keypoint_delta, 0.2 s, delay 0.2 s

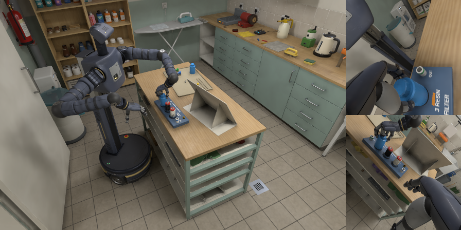R -276 837 1022, 0 100 0, 78 0 63, 96, tips 15 -12 123, 21 106 124, 4 106 125, -13 107 122, -28 104 102. L -128 963 1423, -2 100 0, 91 2 -41, 49, tips 16 -14 124, 24 -79 125, 5 -78 125, -10 -42 56, -22 -42 51. Base. Camera 1930, -3 63 78, 100 5 0

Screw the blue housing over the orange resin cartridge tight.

R499500500t500500500 L498499500507500500498500503t500502500i500498500m500498500r500501500l500500500 B500500500
